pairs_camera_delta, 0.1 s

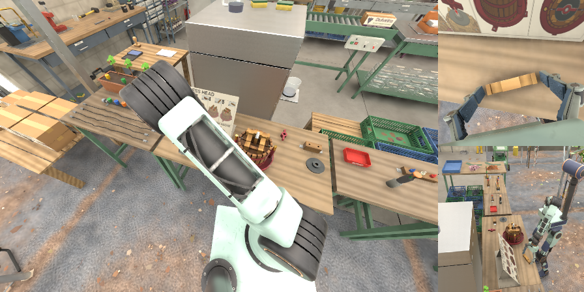R -129 42 865, -1 24 97, 100 -2 1, 134. Base. Camera 1540, 0 -57 -82

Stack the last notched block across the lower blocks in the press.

grip=-40 | base forward=+0 left=+0 turn_left=+0.0
